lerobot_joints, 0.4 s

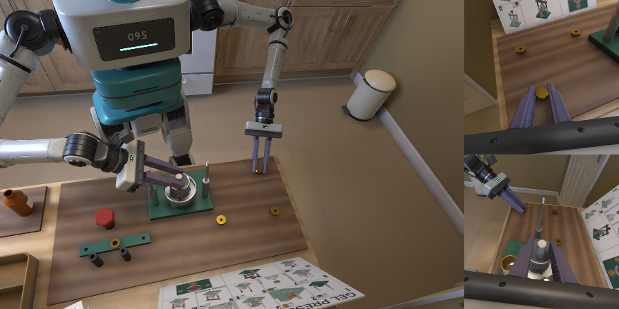R joints 46 44 -53 118 -103 53 -15, 454 -7 173, 25 77 -59, 95 -31 0, 32. L joints -17 77 -22 120 -154 15 36, 445 295 28, 70 -37 -61, -47 -88 0, 25. Torso joints 381. Base. Camera 840 -124 860, -48 35 -81, 44 89 12
{"right_j1.pos": 46.1, "right_j2.pos": 44.5, "right_j3.pos": -52.8, "right_j4.pos": 117.6, "right_j5.pos": -102.9, "right_j6.pos": 53.2, "right_j7.pos": -15.1, "right_grip.pos": 25, "left_j1.pos": -17.1, "left_j2.pos": 76.8, "left_j3.pos": -21.6, "left_j4.pos": 119.6, "left_j5.pos": -154.3, "left_j6.pos": 14.9, "left_j7.pos": 36.3, "left_grip.pos": 20, "t1.pos": 381.0, "forward.pos": 0.0, "left.pos": 0.0, "turn_left.pos": 0.0}

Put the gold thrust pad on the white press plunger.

{"right_j1.pos": 48.9, "right_j2.pos": 47.5, "right_j3.pos": -49.7, "right_j4.pos": 119.2, "right_j5.pos": -100.2, "right_j6.pos": 55.5, "right_j7.pos": -11.8, "right_grip.pos": 27, "left_j1.pos": -21.8, "left_j2.pos": 78.7, "left_j3.pos": -12.8, "left_j4.pos": 125.9, "left_j5.pos": -147.2, "left_j6.pos": 19.9, "left_j7.pos": 32.0, "left_grip.pos": 16, "t1.pos": 380.1, "forward.pos": -0.1, "left.pos": 0.0, "turn_left.pos": 0.0}
